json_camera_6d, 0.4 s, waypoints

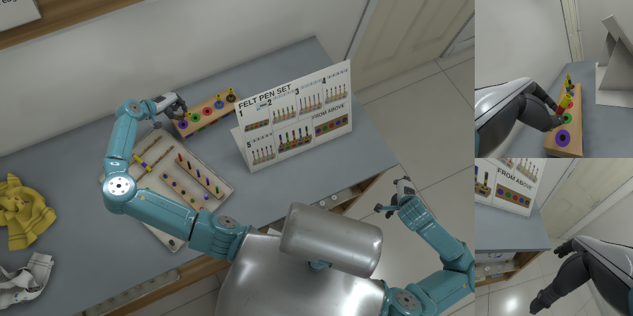R 498 130 1295, -1 38 93, 39 -85 35, 96, tips 15 -12 123, 21 106 124, 4 106 125. L -191 -154 1420, 45 39 80, -41 89 -20, 3, tips 15 -34 124, 16 -59 125, 7 -44 64. Base. Camera 1384, 0 -38 -93
{"right": {"position": [0.498, 0.130, 1.295], "rotation": [-0.919, -0.368, 0.143, 0.394, -0.851, 0.348], "gripper": 0.096, "thumb": [0.015, -0.012, 0.123], "index": [0.021, 0.106, 0.124], "middle": [0.004, 0.106, 0.125]}, "left": {"position": [-0.191, -0.154, 1.420], "rotation": [0.794, 0.234, -0.561, -0.405, 0.892, -0.201], "gripper": 0.003, "thumb": [0.015, -0.034, 0.124], "index": [0.016, -0.059, 0.125], "middle": [0.007, -0.044, 0.064]}, "base": [0.000, 0.000, 0.000]}

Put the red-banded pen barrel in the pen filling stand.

{"right": {"position": [0.498, 0.130, 1.295], "rotation": [-0.919, -0.367, 0.147, 0.395, -0.850, 0.349], "gripper": 0.096, "thumb": [0.015, -0.012, 0.123], "index": [0.021, 0.106, 0.124], "middle": [0.004, 0.106, 0.125]}, "left": {"position": [-0.151, -0.186, 1.422], "rotation": [0.679, 0.018, -0.734, -0.297, 0.921, -0.252], "gripper": 0.000, "thumb": [0.016, -0.042, 0.122], "index": [0.017, -0.051, 0.122], "middle": [0.007, -0.044, 0.063]}, "base": [0.000, 0.000, -0.001]}
